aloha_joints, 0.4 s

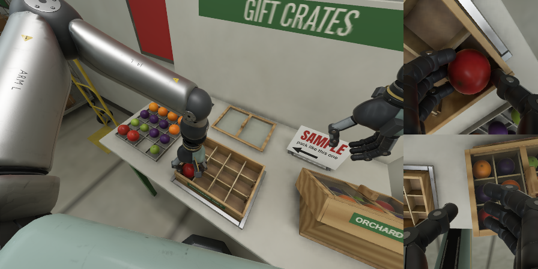R joints 150 51 -133 119 -81 34 -108, 438 -311 276, -1 0 -100, -26 -97 0, 30, tips 0 -24 144, 23 23 146, 0 23 146, -23 23 146. L joints 114 21 -120 125 -67 11 122, 389 116 79, -5 12 -99, -38 92 13, 49, tips 0 32 145, 23 -25 146, 0 -35 147, -23 -27 146. Torso joints 736. Base. Camera 130 14 608, 63 13 -77, 20 -98 0
[1.982, 0.360, -2.088, 2.176, -1.168, 0.189, 2.122, 0.39, 0.000, 0.032, 0.145, 0.023, -0.025, 0.146, 0.000, -0.035, 0.147, -0.023, -0.027, 0.146, 2.623, 0.885, -2.327, 2.075, -1.412, 0.595, -1.889, 0.23, 0.000, -0.024, 0.144, 0.023, 0.023, 0.146, 0.000, 0.023, 0.146, -0.023, 0.023, 0.146, 0.736, 0.000, 0.000, 0.000]

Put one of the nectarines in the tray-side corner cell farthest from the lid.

[2.010, 0.369, -2.065, 2.185, -1.185, 0.226, 2.125, 0.43, 0.000, 0.036, 0.145, 0.023, -0.031, 0.146, 0.000, -0.038, 0.147, -0.023, -0.032, 0.146, 2.623, 0.885, -2.327, 2.075, -1.412, 0.594, -1.889, 0.24, 0.000, -0.025, 0.144, 0.023, 0.023, 0.146, 0.000, 0.023, 0.146, -0.023, 0.023, 0.146, 0.736, 0.000, 0.000, 0.000]
